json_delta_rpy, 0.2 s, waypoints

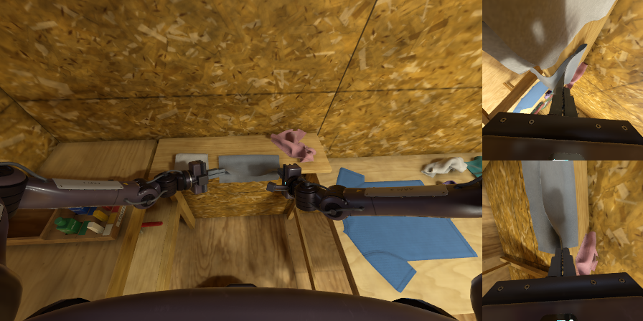R 551 -153 1034, 81 16 -57, 57 1 82, 2. L 550 77 1035, 49 -80 -34, 58 0 82, 2. Base. Head 0 52. Camera 132 0 1636, 62 0 -79, 0 -100 0

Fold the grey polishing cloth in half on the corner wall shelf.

{"right": {"position": {"x": 6.4, "y": 0.1, "z": 8.5}, "rotation": {"roll": 0.1, "pitch": 0.5, "yaw": -0.1}, "grip": 0.00}, "left": {"position": {"x": 4.0, "y": -0.1, "z": 8.8}, "rotation": {"roll": 0.0, "pitch": 0.4, "yaw": 0.0}, "grip": 0.00}, "base": {"forward": 0.0, "left": 0.1, "turn_left": 0.0}, "head": {"pan": -0.1, "tilt": 0.0}}
